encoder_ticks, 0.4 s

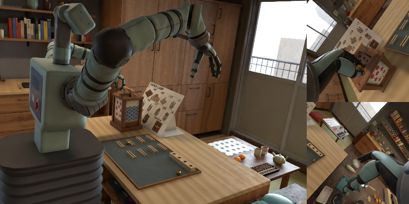R joints 36 129 -8 104 145 -81 41, 379 -407 526, 0 0 -100, 100 0 0, 81, tips 13 -10 103, 18 89 104, 3 89 105. L joints 82 101 -90 96 121 -45 5, 487 459 267, -1 -1 -100, -97 25 1, 11, tips 11 -28 105, 18 -51 105, 3 -53 105. Torso joints 305. Base. Camera -251 -1069 664, 53 80 -27, 84 -53 8
2454,3518,1951,3230,3703,1121,2509,81,13,-10,103,18,89,104,3,89,105,2978,3192,1027,3146,3423,1538,2106,11,11,-28,105,18,-51,105,3,-53,105,305,0,0,2048

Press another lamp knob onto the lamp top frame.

2455,3518,1951,3230,3703,1121,2509,81,13,-10,103,18,89,104,3,89,105,2933,3194,1033,3063,3489,1551,2006,0,11,-41,102,17,-45,103,3,-47,103,305,0,0,2048
